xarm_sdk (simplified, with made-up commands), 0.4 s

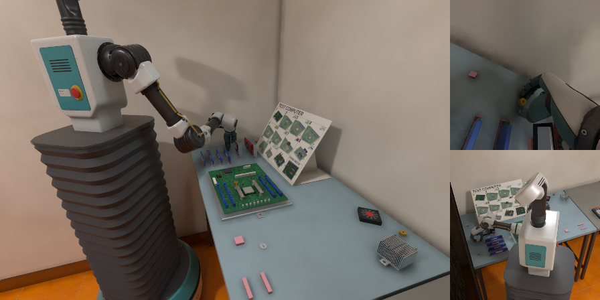R 482 -353 16, 3 1 -100, 95 31 4, 24, tips 14 27 125, 23 66 125, 6 67 125, -10 40 66, -21 39 60. Base. Camera -611 -709 510, 86 30 -41, 30 -95 -6
arm.set_servo_cartesian([482.4, -352.6, 16.0, 177.9, -0.1, 108.3])
arm.set_gripper_position(213)
arm.move_thumb(14.4, 27.4, 124.6)
arm.move_index(23.5, 66.4, 125.3)
arm.move_middle(6.4, 66.6, 125.4)
arm.move_ring(-9.7, 40.2, 65.7)
arm.move_little(-21.3, 39.3, 59.6)
base.move(0.0, 0.0, 0.0)

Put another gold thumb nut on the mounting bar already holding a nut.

arm.set_servo_cartesian([482.4, -352.5, 15.8, 177.9, 0.0, 108.3])
arm.set_gripper_position(113)
arm.move_thumb(15.4, 33.3, 124.6)
arm.move_index(23.5, 61.4, 125.3)
arm.move_middle(6.4, 61.6, 125.4)
arm.move_ring(-9.7, 39.6, 64.9)
arm.move_little(-21.1, 39.3, 59.6)
